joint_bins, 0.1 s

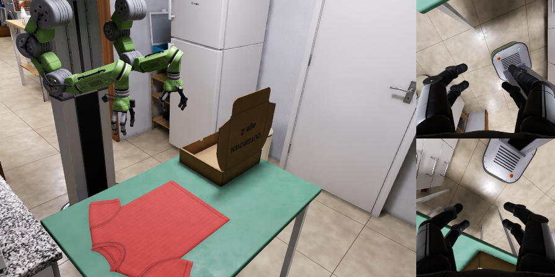R joints -22 -38 56 95 118 150 23, 337 -92 115, 0 0 -100, -46 89 0, 74, tips 18 -49 147, 18 41 147, -18 41 147, -18 -41 147. L joints -1 -44 69 87 59 -148 123, 365 196 135, 0 1 -100, -47 -88 -1, 73, tips 18 48 147, 18 -41 147, -18 -41 147, -18 41 147. Torso joints 833. Base. Camera 1313 -875 747, -49 73 -48, 80 59 7

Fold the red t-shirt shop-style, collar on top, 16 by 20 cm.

129 119 133 132 129 127 114 112 128 131 128 128 125 128 128 125 128 128 131 128 123 126 127 132 129 127 120 111 128 126 128 128 131 128 128 131 128 128 125 128 128 128 128 128
